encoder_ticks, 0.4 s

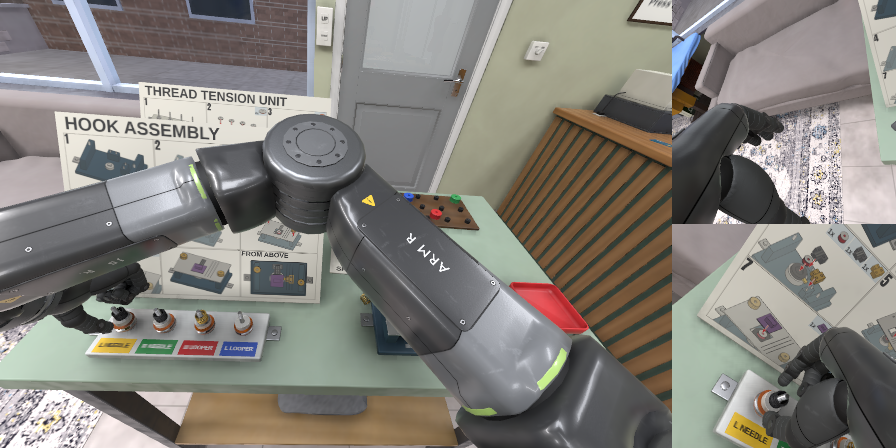R joints 116 -11 -96 84 -105 102 -61, 470 125 55, 1 0 -100, 89 -46 1, 16, tips 15 25 124, 15 69 126, 6 43 74, -10 40 66, -22 39 59. L joints 132 68 -67 100 92 -109 33, 419 370 312, 0 0 -100, -100 0 0, 96, tips 15 12 123, 21 -106 124, 4 -106 125, -13 -107 122, -28 -104 102. Torso joints 184. Base. Head -29 32. Camera 153 -40 415, 65 -41 -64, -48 -87 8
3363,1928,954,3004,848,3205,1353,16,15,25,124,15,69,126,6,43,74,-10,40,66,-22,39,59,3549,2816,1286,3188,3091,806,2418,96,15,12,123,21,-106,124,4,-106,125,-13,-107,122,-28,-104,102,184,0,0,2048,1719,2413

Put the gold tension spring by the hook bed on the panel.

3396,1968,978,3045,886,3244,1337,16,15,25,124,15,68,126,6,44,74,-10,40,66,-22,39,59,3549,2816,1286,3188,3091,806,2419,96,15,12,123,21,-106,124,4,-106,125,-13,-107,122,-28,-104,102,184,0,0,2048,1719,2413
